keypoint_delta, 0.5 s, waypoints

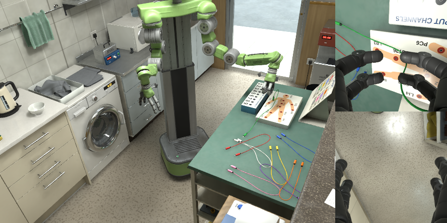R -219 1100 1638, 3 100 3, 70 0 -71, 126, tips 18 -74 147, 18 74 147, -18 74 147, -18 -74 147. L 578 1152 1752, -22 93 -30, 49 37 79, 22, tips 18 19 130, 18 -19 131, -18 -18 130, -18 19 131. Base. Camera 2111, -5 57 82, 100 9 0

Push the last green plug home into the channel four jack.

R500500500500500501500500501t500500500i500500500m500500500r500500500 L499500498501498494499501506t500500501i500500500m500500500r500500500 B500500500
